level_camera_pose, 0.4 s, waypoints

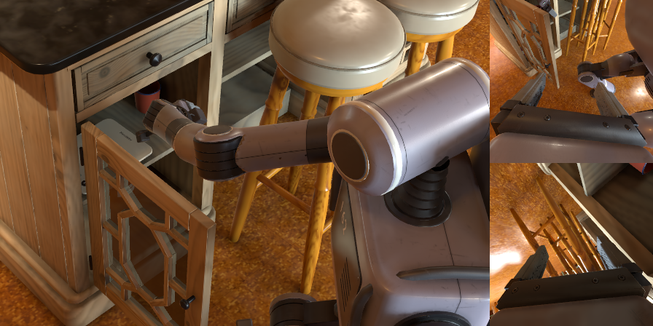R 3 1251 1374, 41 68 60, -47 -41 78, 94. L 93 1144 742, 9 53 85, 98 9 -16, 94. Camera 1403, 6 70 71, 100 -8 0
R501813593541568560453459578094 L523786435509553585598509484094

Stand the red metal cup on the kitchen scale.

R496811598524565572415477548094
